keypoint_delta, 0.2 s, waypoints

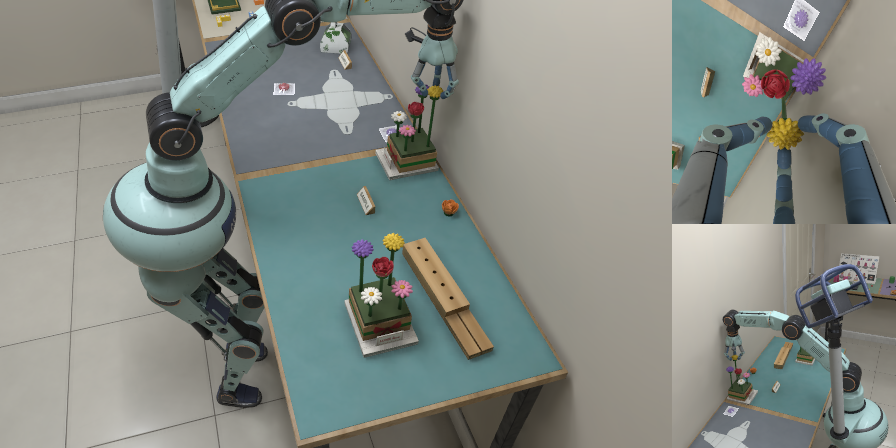R 246 834 1275, 4 100 0, 97 -4 25, 38, tips 0 -24 146, 23 14 146, -25 15 147. Base. Camera 1944, 0 72 69, 100 1 0

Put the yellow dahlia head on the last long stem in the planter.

R500513500514498505484500497t500507497i491495497m510494497
